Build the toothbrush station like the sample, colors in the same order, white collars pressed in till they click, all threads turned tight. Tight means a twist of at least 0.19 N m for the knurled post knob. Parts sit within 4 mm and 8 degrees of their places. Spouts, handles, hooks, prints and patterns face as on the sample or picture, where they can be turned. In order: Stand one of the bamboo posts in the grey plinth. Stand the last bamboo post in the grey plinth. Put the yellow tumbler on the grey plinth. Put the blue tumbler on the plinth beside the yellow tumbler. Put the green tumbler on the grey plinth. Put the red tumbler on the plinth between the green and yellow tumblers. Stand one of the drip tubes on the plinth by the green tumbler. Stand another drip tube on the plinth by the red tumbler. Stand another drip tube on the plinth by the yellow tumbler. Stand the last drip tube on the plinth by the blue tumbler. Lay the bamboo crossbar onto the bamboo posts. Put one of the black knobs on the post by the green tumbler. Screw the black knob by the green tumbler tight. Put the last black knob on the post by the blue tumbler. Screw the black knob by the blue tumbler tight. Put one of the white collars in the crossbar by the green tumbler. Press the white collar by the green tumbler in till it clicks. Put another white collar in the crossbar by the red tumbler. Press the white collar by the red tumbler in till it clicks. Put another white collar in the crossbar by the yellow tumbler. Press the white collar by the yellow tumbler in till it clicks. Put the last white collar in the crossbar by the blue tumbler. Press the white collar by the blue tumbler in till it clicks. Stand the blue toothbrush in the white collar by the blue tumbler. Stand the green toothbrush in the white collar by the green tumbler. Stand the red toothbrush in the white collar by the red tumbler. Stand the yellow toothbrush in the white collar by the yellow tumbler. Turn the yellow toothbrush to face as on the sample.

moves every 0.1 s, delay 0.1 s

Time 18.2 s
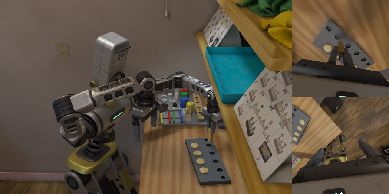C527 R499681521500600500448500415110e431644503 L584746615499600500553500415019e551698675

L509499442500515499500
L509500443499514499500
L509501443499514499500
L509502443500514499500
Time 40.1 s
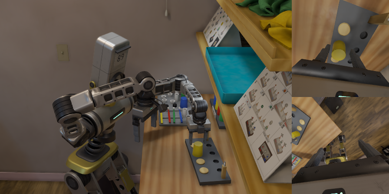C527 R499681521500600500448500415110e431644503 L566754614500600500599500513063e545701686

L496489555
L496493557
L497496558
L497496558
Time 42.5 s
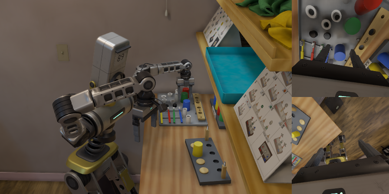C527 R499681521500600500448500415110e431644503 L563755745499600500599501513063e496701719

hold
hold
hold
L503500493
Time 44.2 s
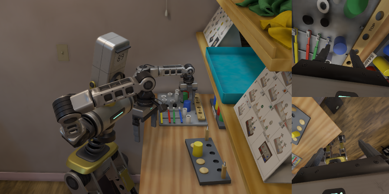C527 R499681521500600500448500415110e431644503 L567760733500600499599500513063e496703719

L500515500
L500507500500500500483
L500502500
L500502500
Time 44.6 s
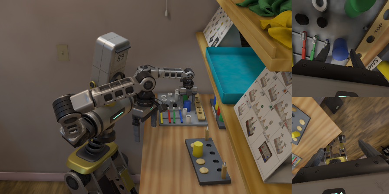C527 R499681521500600500448500415110e431644503 L566765733500600499599500513047e496703719

hold
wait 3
L501497499
L502492497
L505486490e502501500
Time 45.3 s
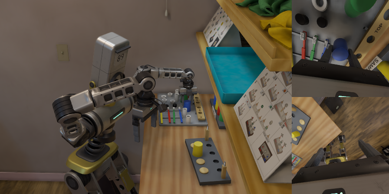C527 R499681521500600500448500415110e431644503 L567765732500600499599500513047e496703719

L508482483e502501499
L514480472e509499499
L518481463e513497498
L517485456e514498497
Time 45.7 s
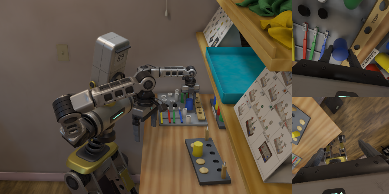C527 R499681521500600500448500415110e431644503 L571757723501600500599500513047e499702718

L516487454e516500496
L513490450
L510492446
L506494445
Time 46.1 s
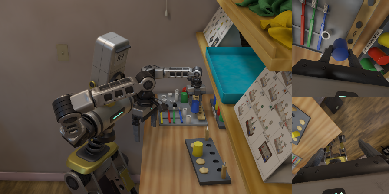C527 R499681521500600500448500415110e431644503 L576752702500600500599500513047e506702716

L504495448
L501496453
L499497456
L497496456
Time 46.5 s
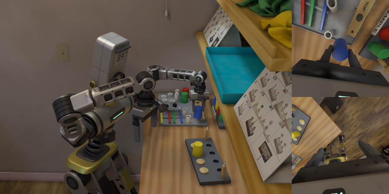C527 R499681521500600500448500415110e431644503 L576750681500600500599500513047e513701713

L496495454
L493495450
L491495446
L490495444
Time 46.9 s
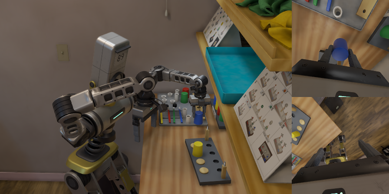C527 R499681521500600500448500415110e431644503 L573748660500600500599500513047e522700709

L489496444
L489499446
Re499500500 L490503450e529496477
L492507461
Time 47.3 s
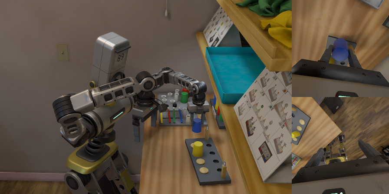C527 R499681521500600500448500415110e431644503 L568747637500600500599500513047e534699699

L494509472
L496514480
L497518486
L498517492
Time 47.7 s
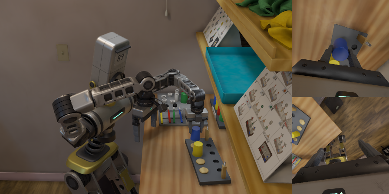C527 R499681521500600500448500415110e431644503 L565752626500600500599500513047e540700693

L499513497
L500507499
hold
hold
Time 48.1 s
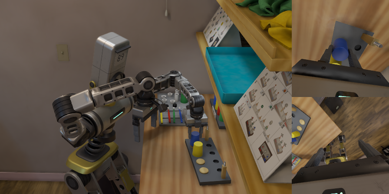C527 R499681521500600500448500415110e431644503 L564756624500600500599500513047e540700693

hold
L500503501
L500507501
L500509501
L500509500
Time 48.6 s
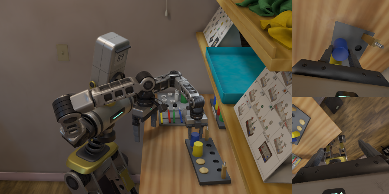C527 R499681521500600500448500415110e431644503 L564758624500600499599500513047e540701693

L500507500
L500504500
hold
hold
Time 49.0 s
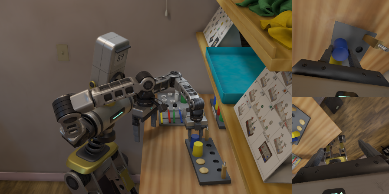C527 R499681521500600500448500415110e431644503 L564760624500600499599500513047e540701693

L500501500500500500516
L500499500
L500495502
L500490504
L499486511500499500500
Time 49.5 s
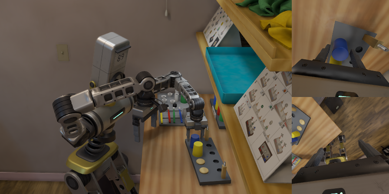C527 R499681521500600500448500415110e431644503 L564759625500600499599500513063e539701693

L498484520501497500500
L498484534502496500500
L497486546502495501500
L497489554502494501500
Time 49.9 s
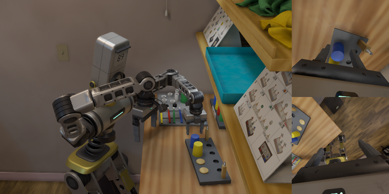C527 R499681521500600500448500415110e431644503 L564753636500600501599499517063e531700702

L498492557503494501500
L498495559503494501500
L498497559503494501500e463503518
L499497559503493501500e466504514
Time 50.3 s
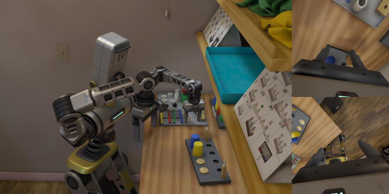C527 R499681521500600500448500415110e431644503 L564750660499600504597500526063e515701713

Re500500501 L499497558503493501500e470504511
L499497558503494501500e473502508
L498498558503494501500e477502506
L499498559503493501500e480501505
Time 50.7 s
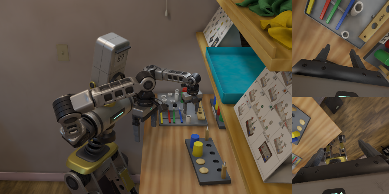C527 R499681521500600500448500415110e431644503 L565748685497600508594500535063e503702717

L498497559503493501500e485501503
L498497558503494501500
L498497558503494501500
L498499558503494501500
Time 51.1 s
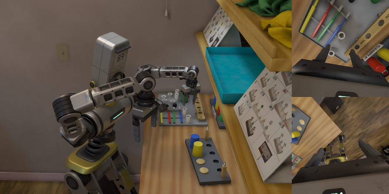C527 R499681521500600500448500415110e431644503 L565747710494599511590500544063e497702718

L498500558503494501500e501498500
L498501558503494501500e505500499
L498501558503494501500e511499499
L499503558503494501500e516498497
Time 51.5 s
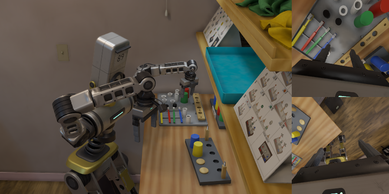C527 R499681521500600500448500415110e431644503 L565747735491599514585500552063e499701718

L499506556503494502500
L499510549503494501500
L499514540502495501500
L500515527
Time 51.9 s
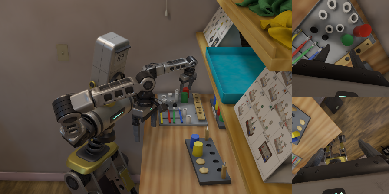C527 R499681521500600500448500415110e431644503 L564750758488598515580501560063e509700715

L502514514502499500500
L502508505
L501503501
hold
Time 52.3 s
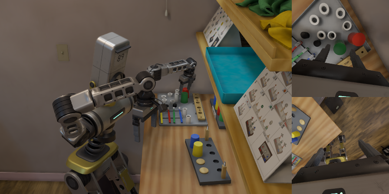C527 R499681521500600500448500415110e431644503 L565755763487598517579500561063e512700714

hold
hold
L500507500
L500515500
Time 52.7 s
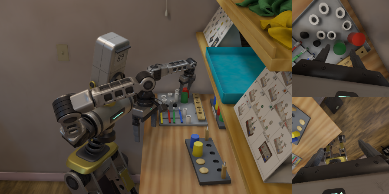C527 R499681521500600500448500415110e431644503 L565756763487598517579500561063e512701714

L500522500
L501523499
L500517499
L500509500499500500483
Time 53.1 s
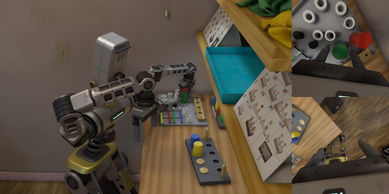C527 R499681521500600500448500415110e431644503 L565765763487598517579500561063e513701714

L500504500
hold
hold
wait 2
L501497498
